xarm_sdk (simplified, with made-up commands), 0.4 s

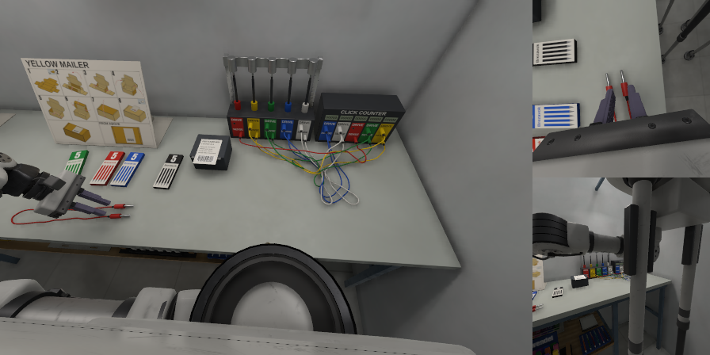R 486 499 57, 7 -50 -86, -99 -13 0, 23. Base. Head 4 54. Camera 243 5 584, 59 4 -81, 6 -100 0
arm.set_servo_cartesian([485.5, 499.2, 57.4, -179.9, -30.3, -82.8])
arm.set_gripper_position(181)
base.move(0.0, 0.0, 0.0)
head.move(3.6, 54.1)

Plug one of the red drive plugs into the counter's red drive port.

arm.set_servo_cartesian([485.0, 499.4, 55.8, -179.9, -30.3, -82.8])
head.move(3.4, 54.0)
